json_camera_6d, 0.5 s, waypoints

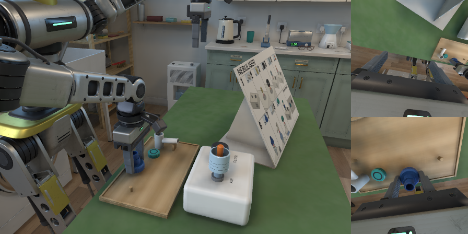R -108 122 671, 0 90 43, -31 41 -86, 49. L 83 -261 858, -1 90 43, -31 41 -86, 110. Camera 1251, 1 -90 -43
{"right": {"position": [-0.108, 0.122, 0.671], "rotation": [0.951, 0.137, -0.278, -0.309, 0.411, -0.858], "gripper": 0.049}, "left": {"position": [0.083, -0.261, 0.858], "rotation": [0.950, 0.139, -0.279, -0.312, 0.407, -0.859], "gripper": 0.110}}

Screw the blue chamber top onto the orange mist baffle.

{"right": {"position": [-0.057, 0.063, 0.609], "rotation": [0.956, 0.127, -0.263, -0.292, 0.414, -0.862], "gripper": 0.039}, "left": {"position": [0.083, -0.261, 0.858], "rotation": [0.950, 0.139, -0.279, -0.312, 0.407, -0.859], "gripper": 0.110}}
